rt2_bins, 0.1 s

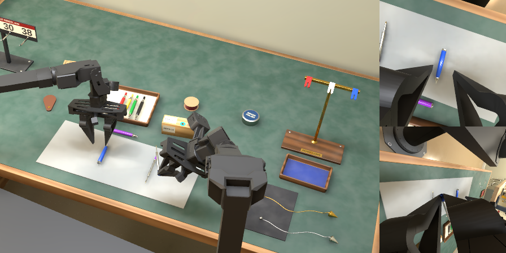R 350 -207 106, -7 67 -74, -39 66 64, 5. L 418 7 49, -24 -17 -96, -17 98 -13, 34. Camera -502 -581 1220, 66 24 -72, 40 -91 6

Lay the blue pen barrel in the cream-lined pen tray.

0 128 128 128 128 128 128 253 128 128 128 128 128 128 122
